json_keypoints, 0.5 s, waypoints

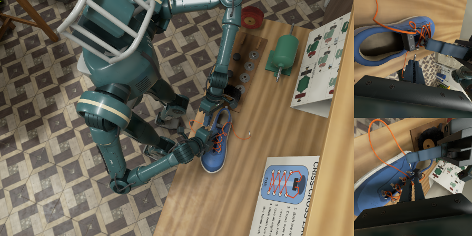R 412 -105 131, 35 67 -66, 8 68 73, 8. L 369 -63 111, -4 -60 -80, -37 -74 57, 3. Base. Camera 471 -415 1252, -19 28 -94, 94 32 -10
{"right": {"points": [370.2, -185.3, 210.0, 411.0, -114.5, 121.0, 413.2, -95.3, 141.8]}, "left": {"points": [374.2, 9.1, 206.8, 365.1, -71.1, 117.2, 373.7, -54.2, 104.2]}, "base": [0.0, 0.0, 0.000]}

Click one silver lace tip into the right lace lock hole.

{"right": {"points": [376.1, -174.0, 201.1, 417.0, -103.5, 111.7, 419.2, -83.8, 133.1]}, "left": {"points": [389.6, 4.9, 209.9, 379.6, -74.3, 119.7, 387.2, -59.3, 108.0]}, "base": [0.1, 0.0, 0.000]}
